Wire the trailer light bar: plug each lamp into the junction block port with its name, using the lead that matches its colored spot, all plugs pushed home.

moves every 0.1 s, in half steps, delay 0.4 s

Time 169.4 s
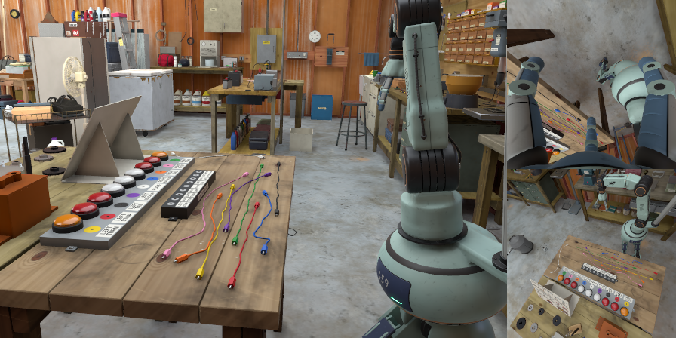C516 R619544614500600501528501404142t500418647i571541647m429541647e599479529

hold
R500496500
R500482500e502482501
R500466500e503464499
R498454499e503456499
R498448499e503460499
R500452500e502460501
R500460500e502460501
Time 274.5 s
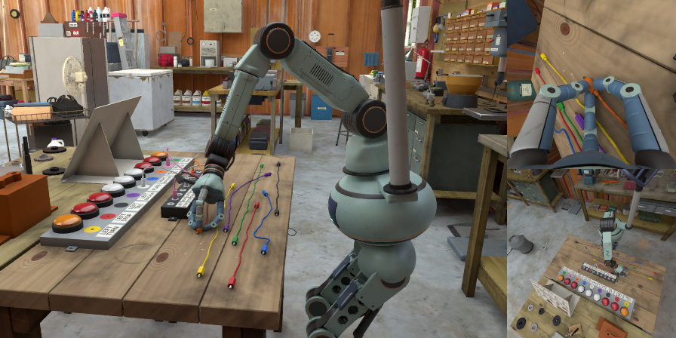C516 R467613513485565425513576563007t500490643i512502644m488503644e514496572

R500506500t500515491i475492483m525492483
R500508500t500518487i471490477m529490477
Rt500519487i470489476m530490476
R500510500
R500508500m531490476
R500502500
R499488502502498501500
R496464507502494504500
R492438512501488506500t500516489i469488474m531489474
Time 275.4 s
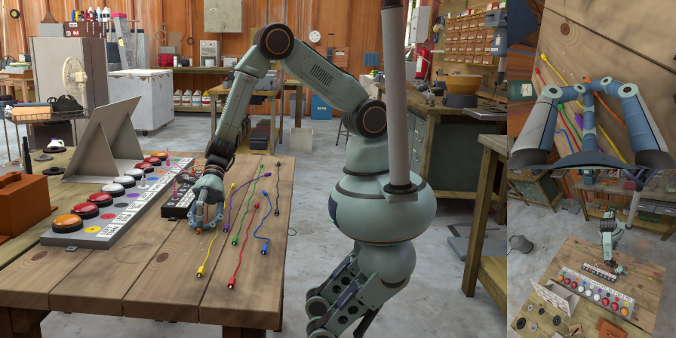C516 R467613513485564425512577563003t500492642i510500643m490500643e514496572

R489410517502484511500
R486386522505480515500
R484380528509478515500
R482380536514478516500
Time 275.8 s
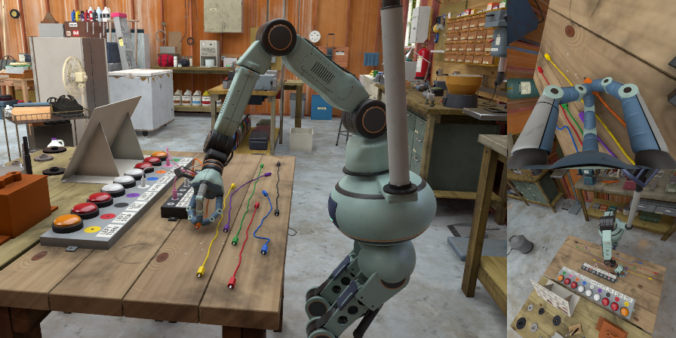C516 R466606515487565425508576564002t500494641i510502643m490501643e518492574

R473398556518482516500
R463422579522488514500
R456450598528492509500
R455476607531496503500t500515490i468488474m532489474
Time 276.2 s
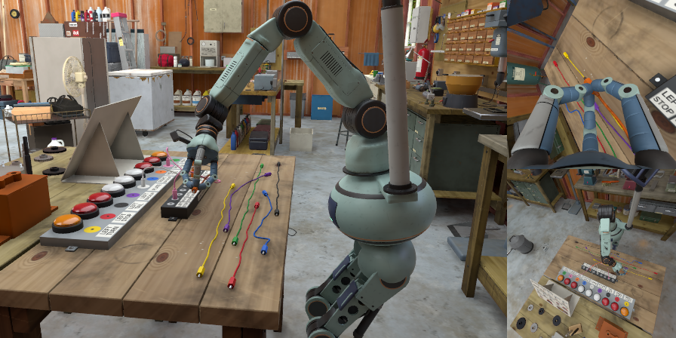C516 R462580521490568428488571569002t500494641i510502643m490501643e531478579

R453488610534498503500
R452492607537500502500
R455494602538500501500
R455494599540502500500i468489473m533490473
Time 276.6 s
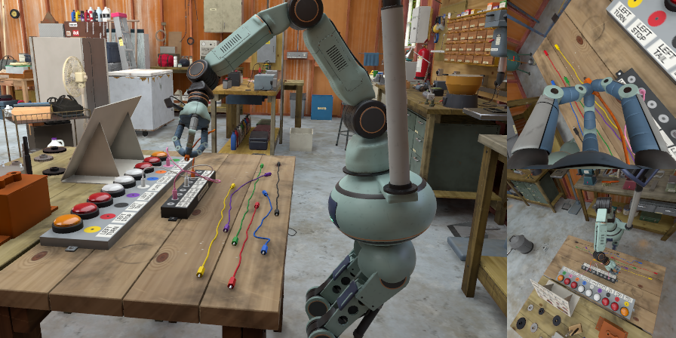C516 R454568542489581442478555580002t500494641i510502643m490501643e536474585

R455494599540504500500
R456496598540506500500
R457498596542508501500
R458498594543508499500t500514491
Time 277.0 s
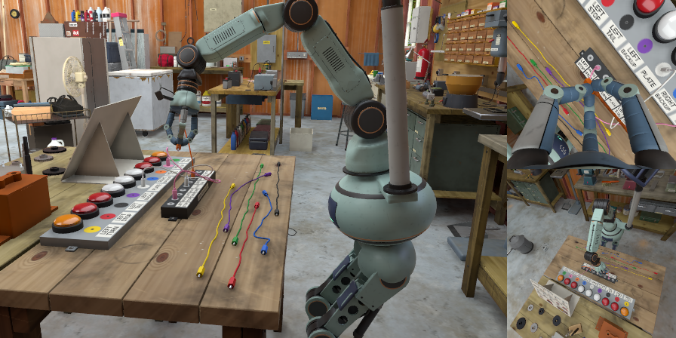C516 R444566566488594467478530593002t500494641i510502643m490502643e532476588

R457498592543510499500
R457500589544510502500
R457502592546512503500
R458508590544514502500t500513492i467488472m533490472
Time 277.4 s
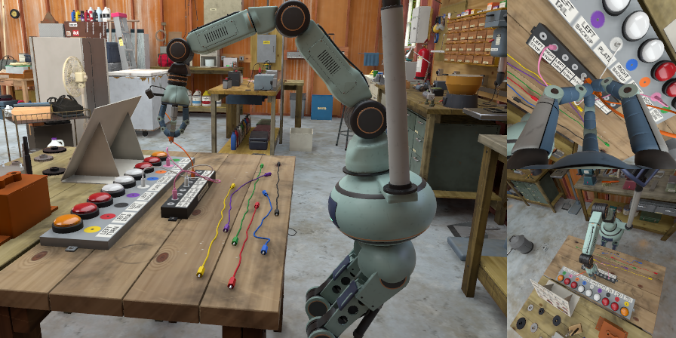C516 R436565586487599493483504598002t500495641i510502643m490502643e528480589

R459522585545512501500
R459542578544510498500
R465570561543508497500
R474596543539504495500
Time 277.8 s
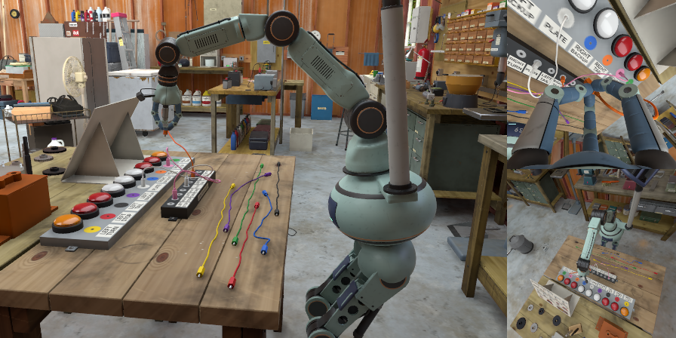C516 R426564610488595530493469595002t500495642i510502643m490502643e519489589

R484616525532502492500
R490620512520500494500t500512492i466488471m534490471
R494596506511498498500
R498564503506500499500
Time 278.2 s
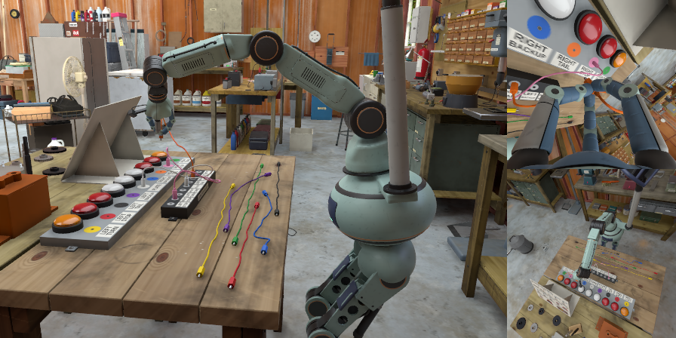C516 R419574624493583556498444583002t500495642i510502643m490502643e510501589

R499536502t500518487i469486474m531486474
R500520500
R501510498500498500500
hold
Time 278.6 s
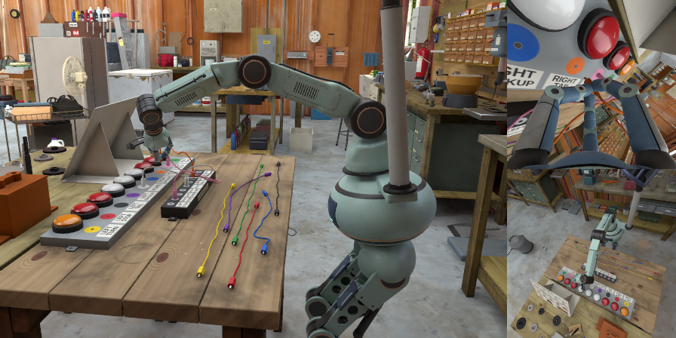C516 R417597628496575567496433574002t500494642i510502643m490502643e500519587

hold
hold
hold
hold
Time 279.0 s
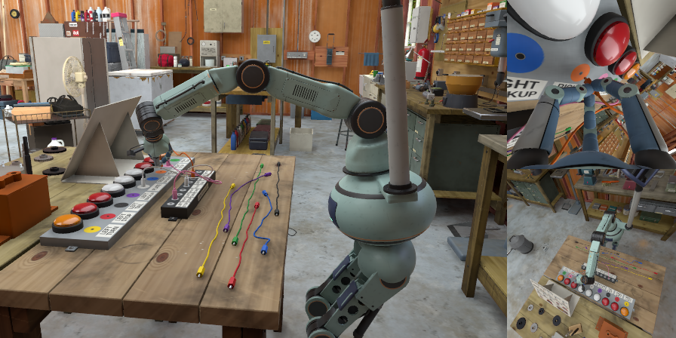C516 R417599628496574567496433574001t500495641i510502644m490502644e500521586

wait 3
R498506499499500497500
R497510498498500496500
R497510498
R497508501
R500510500
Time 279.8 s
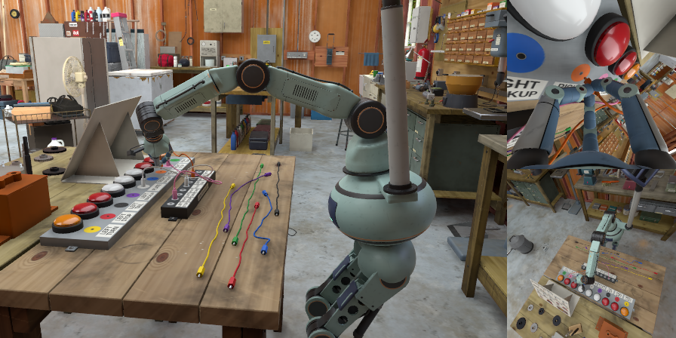C516 R417599628496574567496433574001t500495641i510502644m490502644e500521586

R500512500
R500512500
R500516500
R500518500
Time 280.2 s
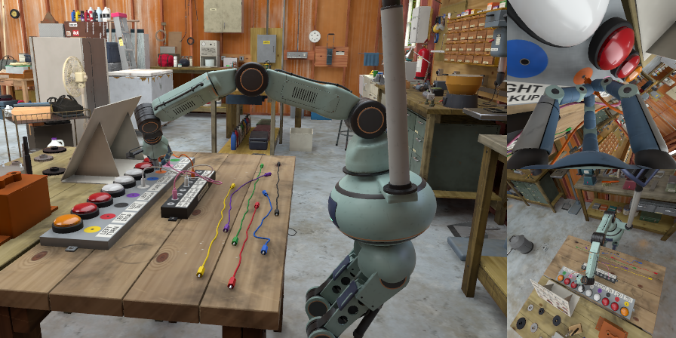C516 R416601628497575566495434575001t500495641i510502644m490502644e499523587

R500520500
R502522501
R502522501
Rt500513491i468485473m531483473
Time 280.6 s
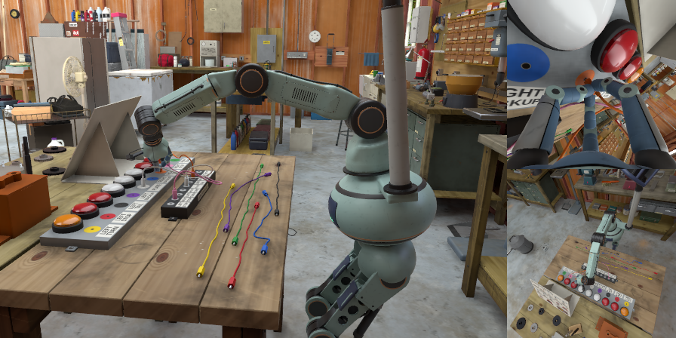C516 R416603628497575566495434575000t500497640i510502644m490503644e499525586

hold
hold
hold
R501506503t500509494i470487476m528485476
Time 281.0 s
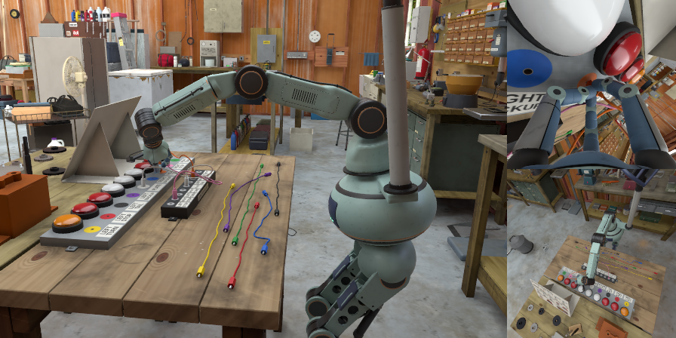C516 R416605628497575566495433574000t500500638i511503644m491504644e498526586

R501502503t500498501i484494489m515492489
Rt500483507i501504500m497503500
R500502500t500479508i508508502m491507502
Ri510510503m489509503
R500498500i510510503m489508503
R500494496t500491502i504504501m496503501
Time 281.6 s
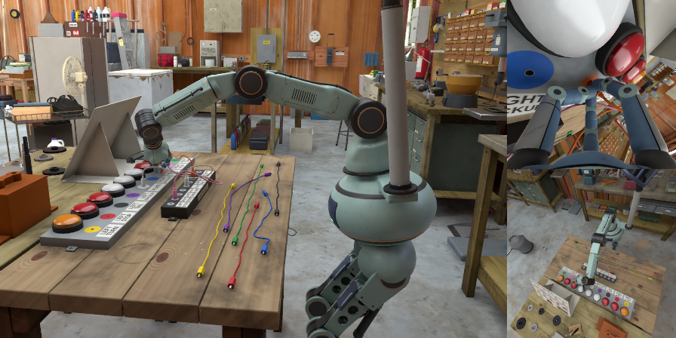C516 R416605628497575566495434575000t500498639i511502644m490504644e499525586

R500488488t500491503i500501500m500500501
R500478481t500492503i499498500m502499500
R502468475t500495502
R503462469499500497500t500501500i499499500
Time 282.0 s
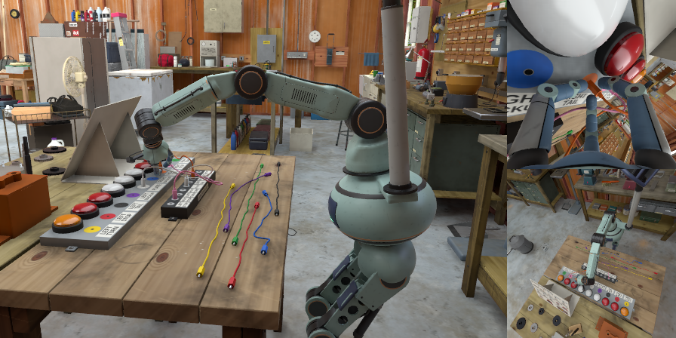C516 R416605628497575566495434575027t500483645i520512647m480512647e499525586

R504452464499498494500t500503499
R506432466500492488500
R512410467501484479500
R518400476501478469500
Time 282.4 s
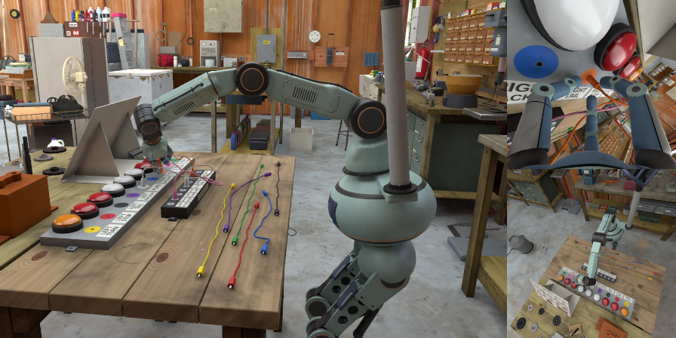C516 R417600624497575566495434575031t500475648i520511647m481511647e499522585

R523402491499472461500
R528410501498468456500
R538416508497466453500
R555428512496466452500
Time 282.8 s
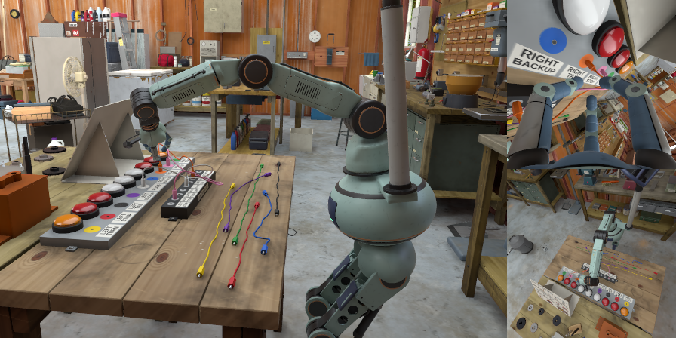C516 R419582615500575566480435574029t500477647i519511647m481511647e503514581

R571444512496466452500
R583464516493466452500
R589482517491468451500
R593496518490468453500
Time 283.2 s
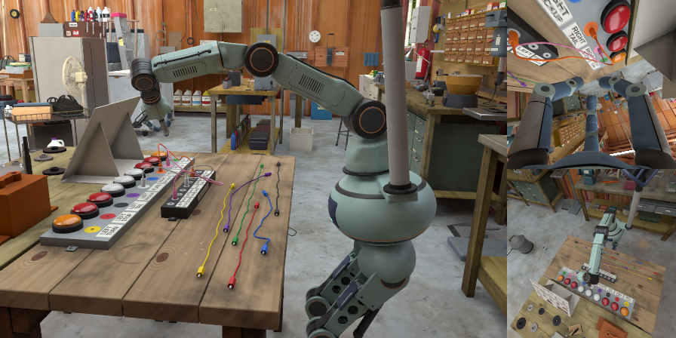C516 R427563616509575566442450565029t500477647i519511647m481511647e508504582

R595506516488466452500
R596516514487466451500
R591528514486468452500
R587538513486468452500
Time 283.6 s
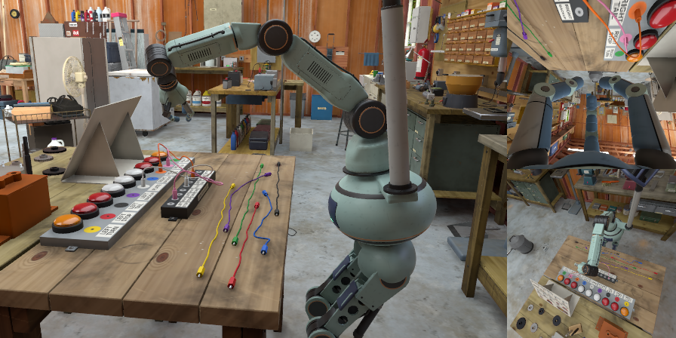C516 R445556619519574565414480547029t500477647i519511647m481511647e520488584

R585546512484468451500
R579554511482468455500
R576562511480468454500
R570564510480470454500
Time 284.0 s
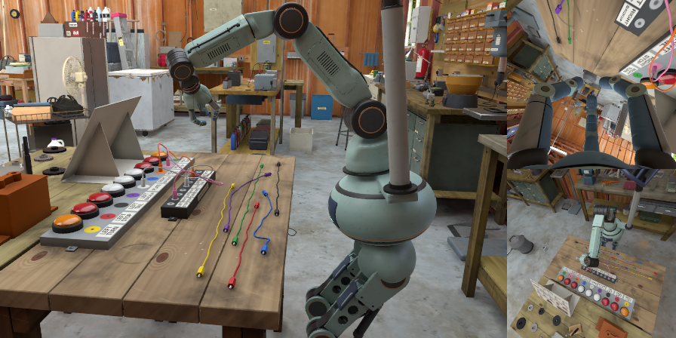C516 R466560622528572564404517523029t500477647i519511647m481511647e529479586

R564568511477470454500
R559574512476470456500
R555576512475472458500
R552578512476474460500
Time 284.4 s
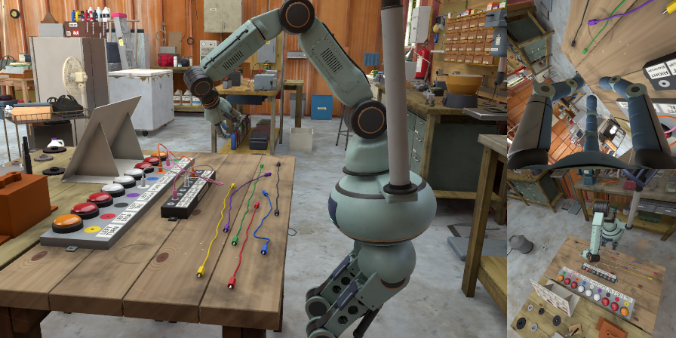C516 R484573624537569562414551494029t500477647i519511647m481511647e530478587

R546576513480476465500
R537562510484482473500
R523540505489490483500
R512520503494494491500
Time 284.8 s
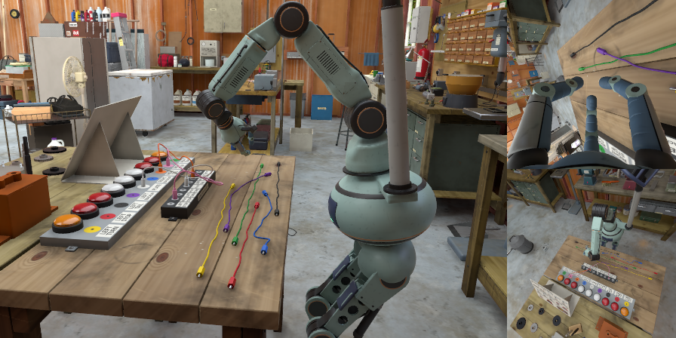C516 R497589627546566559439572466029t500477647i519511647m481511647e525483589

hold
hold
hold
hold
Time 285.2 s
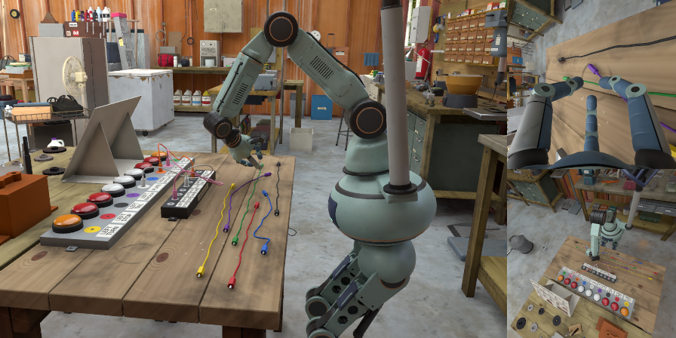C516 R504600628550564558457577452029t500477647i519511647m481511647e520488590

R508506510
R518514524501500503500
R528522535501498503500
R533528538
R527528532
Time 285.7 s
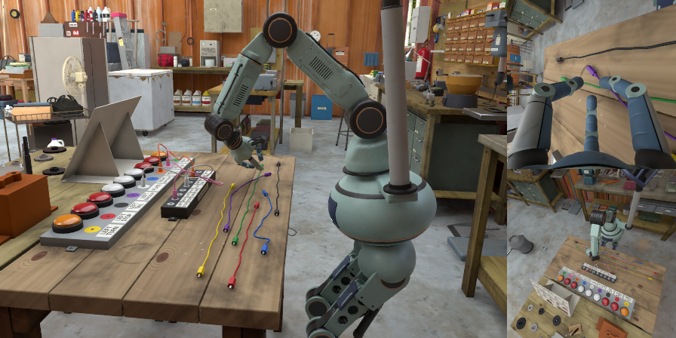C516 R505601629550564558459577451029t500477647i519511647m481511647e520488591

R516526523
R510522514
R507520507
R504512505
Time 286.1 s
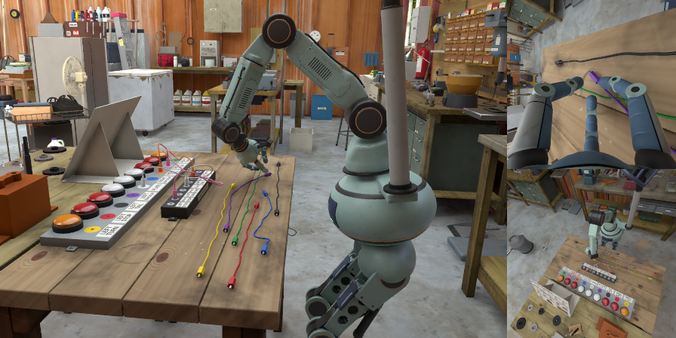C516 R511606636549564559458576451029t500477647i519511647m481511647e519489595

R501508503
hold
hold
Ri500502500
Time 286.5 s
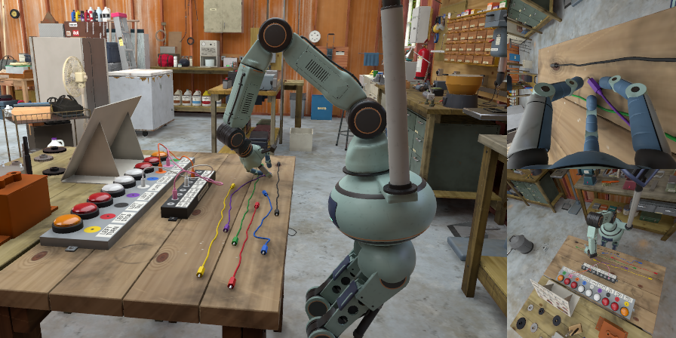C516 R513611639549564559458577451029t500477647i519511647m481511647e517492596

hold
Rt500506499i495499500m504499500
R502504501i496499500
R503506502t500505500i496499500m504499500
R502506501t500504500i496499500m504499500
R502508501t500506497i491496496m509496496
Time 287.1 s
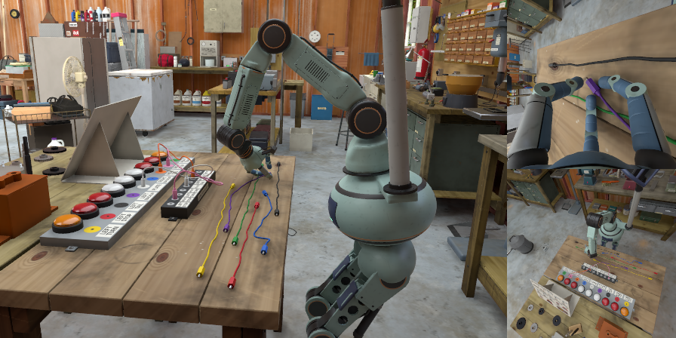C516 R513612639549565559458576451026t500479647i518509646m482510646e517492596

R502508501t500516491i479489487m521489487
R502506501t500523485i470485477m530485477
Rt500517490i473488480m527488481
Rt500510495i478492486m522492486
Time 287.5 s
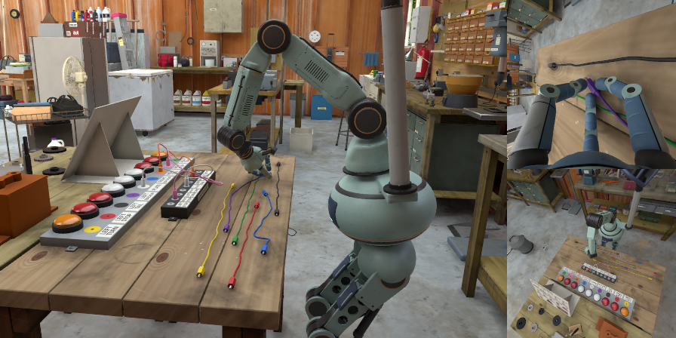C516 R513613639549564559458576451013t500486646i513505646m486506646e516492597

Ri479492486
Rt500509495i479492487m521493487
R500504500t500511493i477491484m523491484
R500506500t500517488i470487476m530488476
R502510501t500518488i469487475m531487475
hold
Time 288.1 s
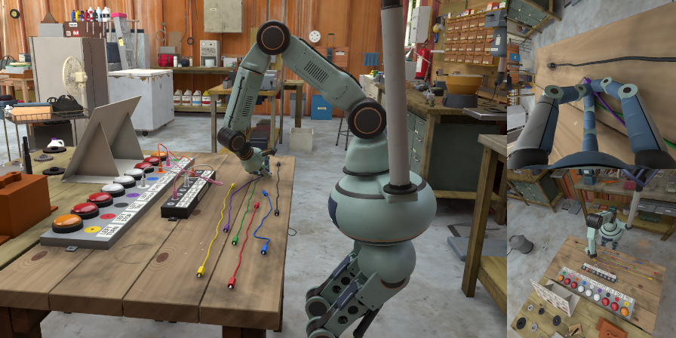C516 R514613639549564559458577451002t500494642i510501643m489501643e516493597

Rt500519487
R499500502496500502500i469487474
R497486501492498502500
R489462498484498502500
R483440494477498502500
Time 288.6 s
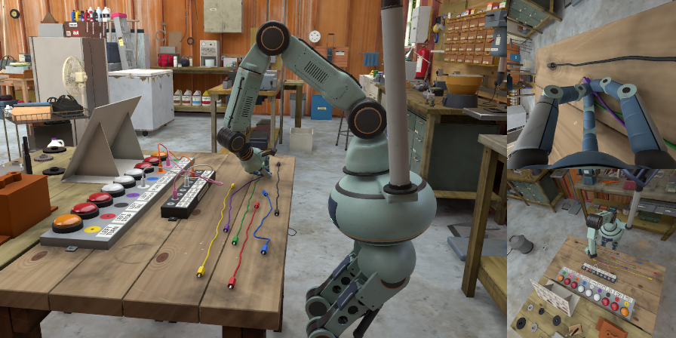C516 R513613639549564559458577451002t500494642i510501644m489500644e516493597

R472422489466498504500
R459410486458496506500
R447414482452494507500
R438428479449492510500
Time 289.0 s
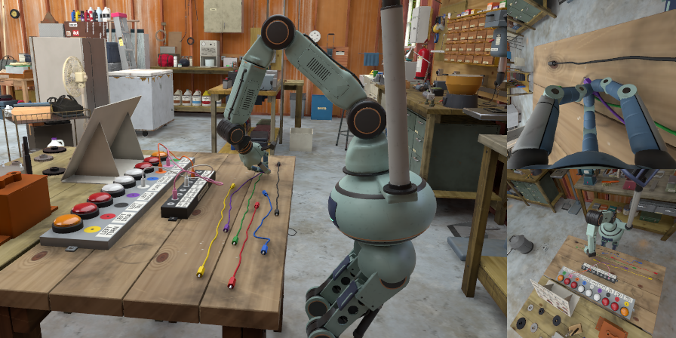C516 R512608639547570554458572444001t500495641i510502644m490501644e520489597

R428446475449492512500
R420458472450490515500
R419468471451490516500
R420474472452490519500
